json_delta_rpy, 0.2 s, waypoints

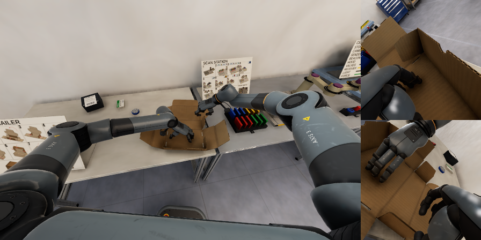R 674 -110 82, 14 -1 -99, 1 100 -1, 16, tips 18 24 107, 26 69 109, 6 43 74, -13 40 67. L 521 26 22, 2 10 -100, -1 100 10, 96, tips 17 17 119, 29 -106 123, 6 -110 122, -18 -111 119. Base. Head 4 50. Camera 128 5 665, 64 4 -76, 6 -100 0

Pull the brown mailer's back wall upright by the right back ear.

{"right": {"position": {"x": -0.8, "y": -0.3, "z": -4.9}, "rotation": {"roll": 0.1, "pitch": -0.2, "yaw": 0.0}, "thumb": {"thumb_x": -0.1, "thumb_y": -0.1, "thumb_z": 0.0}, "index": {"index_x": 0.2, "index_y": -0.7, "index_z": -0.2}, "middle": {"middle_x": 0.0, "middle_y": 0.4, "middle_z": -0.3}, "ring": {"ring_x": 0.0, "ring_y": 0.0, "ring_z": 0.1}}, "left": {"position": {"x": 0.0, "y": 1.0, "z": -5.4}, "rotation": {"roll": 0.1, "pitch": 0.0, "yaw": 0.0}, "thumb": {"thumb_x": -0.1, "thumb_y": -0.3, "thumb_z": 0.7}, "index": {"index_x": 0.8, "index_y": -3.6, "index_z": -1.7}, "middle": {"middle_x": 0.0, "middle_y": -0.7, "middle_z": 0.0}, "ring": {"ring_x": 0.4, "ring_y": -0.1, "ring_z": -0.1}}}
